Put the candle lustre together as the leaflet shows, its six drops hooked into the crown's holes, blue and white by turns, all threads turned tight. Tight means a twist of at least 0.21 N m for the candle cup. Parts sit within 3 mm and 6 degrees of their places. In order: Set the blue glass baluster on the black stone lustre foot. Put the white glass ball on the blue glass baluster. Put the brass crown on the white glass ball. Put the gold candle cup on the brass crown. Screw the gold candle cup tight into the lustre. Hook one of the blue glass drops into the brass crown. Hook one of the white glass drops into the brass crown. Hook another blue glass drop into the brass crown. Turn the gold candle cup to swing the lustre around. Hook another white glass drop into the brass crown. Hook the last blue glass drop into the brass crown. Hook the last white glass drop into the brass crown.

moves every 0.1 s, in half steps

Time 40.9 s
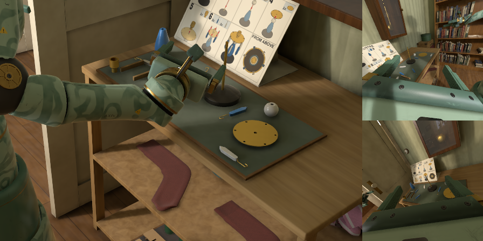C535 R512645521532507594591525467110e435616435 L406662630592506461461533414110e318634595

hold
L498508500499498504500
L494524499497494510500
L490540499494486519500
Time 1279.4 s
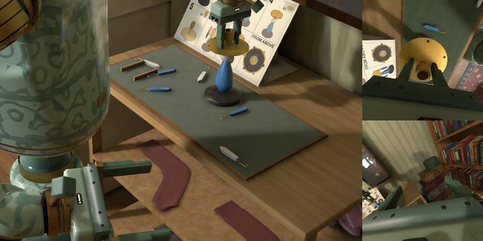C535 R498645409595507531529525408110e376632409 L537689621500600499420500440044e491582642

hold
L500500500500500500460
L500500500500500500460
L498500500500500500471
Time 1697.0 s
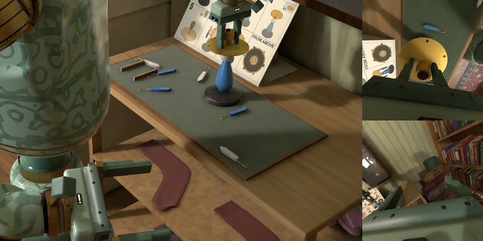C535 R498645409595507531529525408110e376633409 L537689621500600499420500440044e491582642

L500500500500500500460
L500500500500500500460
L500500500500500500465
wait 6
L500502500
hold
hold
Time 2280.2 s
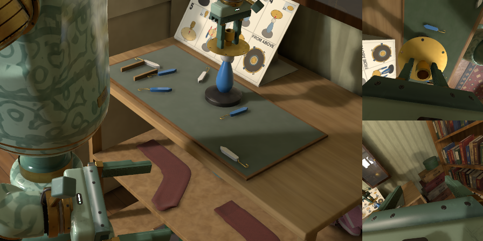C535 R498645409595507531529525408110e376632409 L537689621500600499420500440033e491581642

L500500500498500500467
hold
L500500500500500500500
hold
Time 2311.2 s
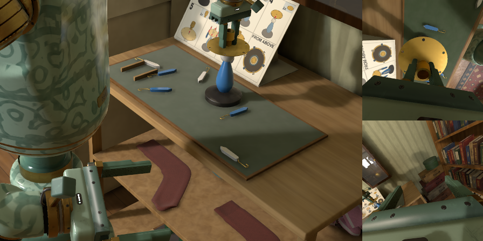C535 R498645409595507531529525408110e376632409 L537689621500600499420500440029e491582642

hold
L498500500
hold
hold
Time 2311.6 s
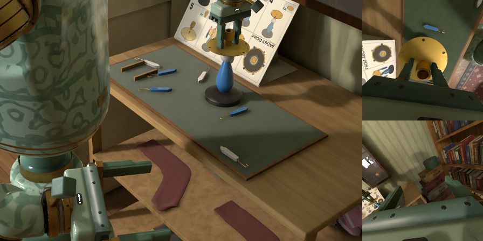C535 R498645409595507531529525408110e376632409 L537689621500600499420500440044e491582643

hold
L500500500500500500460
L500500500500500500460
L500500502500500500461
hold
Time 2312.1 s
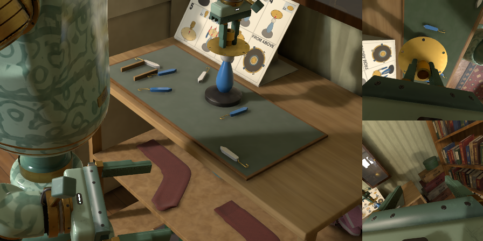C535 R498645409595507531529525408110e376632409 L537689621500600499420500440029e491582643

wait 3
L500502500
hold
hold
L500502500500500500515
hold
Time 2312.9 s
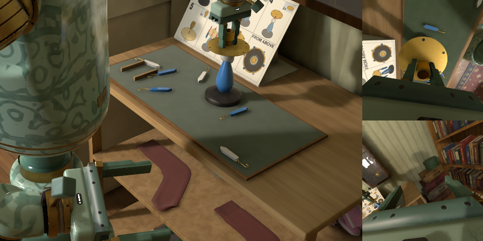C535 R498645409595507531529525408110e376632409 L537689621500600499420500440044e491582642

L500502500
hold
L498500500500500500460
L500500500500500500460
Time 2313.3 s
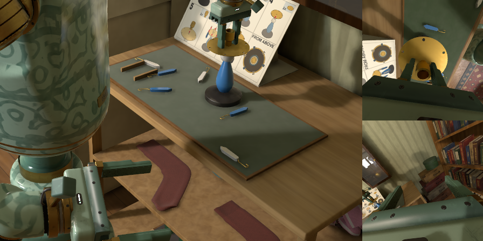C535 R498645409595507531529525408110e376632409 L537689621500600499420500440029e491582642

L500500500500500500461
hold
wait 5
L500502500500500500515
hold
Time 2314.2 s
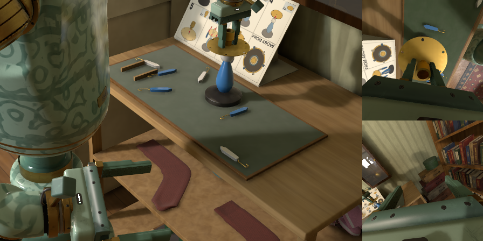C535 R498645409595507531529525408110e376632409 L537689621500600499420500440043e491582642

L498500500
hold
L500500500500500500460
L500500500500500500460
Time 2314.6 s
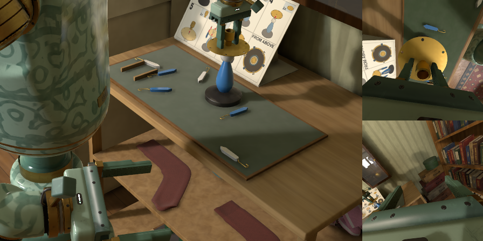C535 R498645409595507531529525408110e376632409 L537689621500600499420500440033e491582642

L500500500500500500468
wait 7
L500502500
hold
hold
hold
L500502500500500500515
hold
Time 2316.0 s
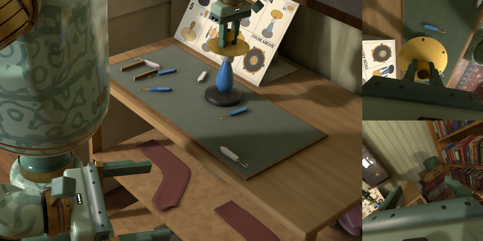C535 R498645409595507531529525408110e376632409 L537689621500600499420500440037e491582642

L500500500
hold
L500500502500500498460
L500500502500500498460
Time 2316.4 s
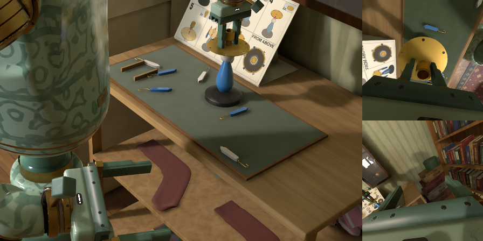C535 R498645409595507531529525408110e376632409 L537689621501600499420500440029e491582642

L498500500500500500461
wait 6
L500502500
hold
hold
hold
L498502500500500500515
hold
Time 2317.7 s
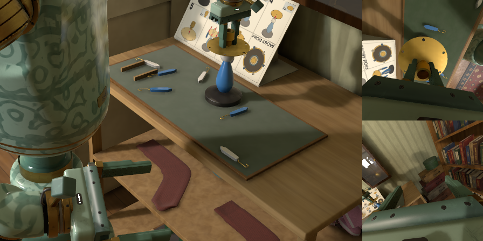C535 R498645409595507531529525408110e376632409 L537689621500600499420500440029e491582642

L500500500
hold
hold
hold
hold
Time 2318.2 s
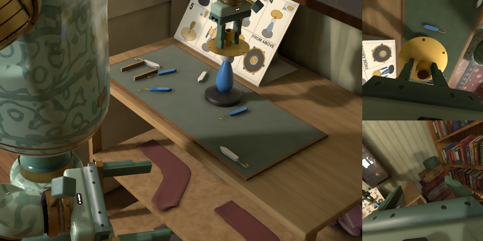C535 R498645409595507531529525408110e376632409 L537689621500600499420500440044e491582642

hold
L500500500500500500460
L500500500500500500460
L498500500500500500460
L498500500500500500490
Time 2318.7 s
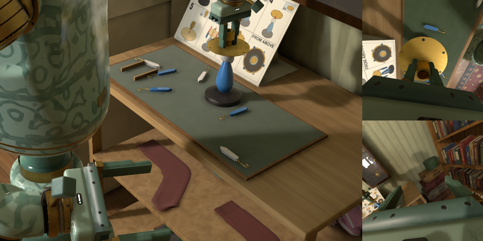C535 R498645409595507531529525408110e376632409 L537689621500600499420500440029e491582642

L500500500500500500490
L500500500500500500490
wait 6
L500502500
hold
hold
L498502500500500500515
hold
